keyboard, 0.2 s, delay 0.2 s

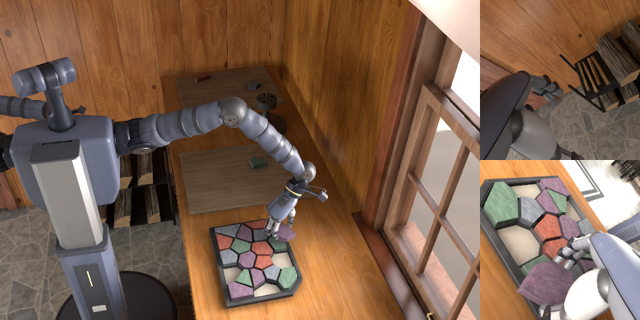R 137 1252 1118, 0 100 0, -76 0 -64, 54, tips 15 11 124, 24 79 125, 6 80 125, -10 43 56, -22 42 51. L -694 1198 1561, 0 100 0, 33 0 -95, 85, tips 15 3 125, 24 -97 125, 6 -97 126, -10 -40 66, -21 -39 59. Base. Camera 2143, 0 64 76, 100 0 0

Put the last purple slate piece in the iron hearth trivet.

R> f3 s25 e8 x15
